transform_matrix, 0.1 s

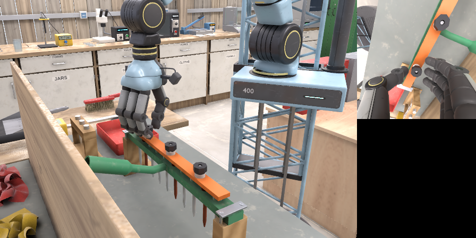R 529 -246 179, 1 0 -100, 97 -23 1, 39, tips 0 -32 176, 30 29 178, 0 30 178, -30 29 178. Camera 1210 144 495, -85 -38 -36, -40 92 -1
matrix: 0.226 0.974 0.006 0.529 0.974 -0.226 -0.003 -0.246 -0.001 0.006 -1.000 0.179; gripper: 0.039; thumb: 0.000 -0.032 0.176; index: 0.030 0.029 0.178; middle: 0.000 0.030 0.178; ring: -0.030 0.029 0.178

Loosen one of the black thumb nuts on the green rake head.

matrix: 0.595 0.803 0.004 0.529 0.803 -0.595 -0.005 -0.246 -0.001 0.006 -1.000 0.178; gripper: 0.038; thumb: 0.000 -0.031 0.176; index: 0.030 0.029 0.177
